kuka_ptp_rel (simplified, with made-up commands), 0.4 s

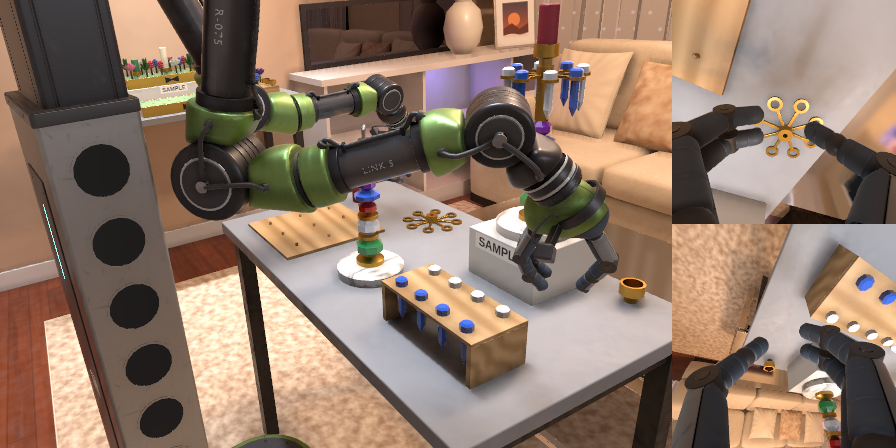R joints 50 -21 126 5 -62 -158, 339 -438 179, 31 14 -94, -42 91 0, 31, tips 0 -24 146, 12 24 147, -12 24 147. L joints -4 15 76 -15 -54 -156, 628 206 93, 0 0 -100, 97 26 0, 36, tips 0 27 130, 12 -26 131, -12 -26 131. Torso joints 678. Base. Camera -240 -802 538, 51 77 -39, 82 -57 -7

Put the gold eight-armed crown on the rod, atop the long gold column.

R: PTP_REL {A1 -0.04, A2 -0.12, A3 0.15, A4 -0.04, A5 0.02, A6 0.04}
R: GRIP(31.4)
L: PTP_REL {A1 0.08, A2 -0.07, A3 0.11, A4 0.09, A5 0.01, A6 -0.09}
L: GRIP(36.3)
SET_base({forward 12.5, left -4.2, turn_left -6.24})
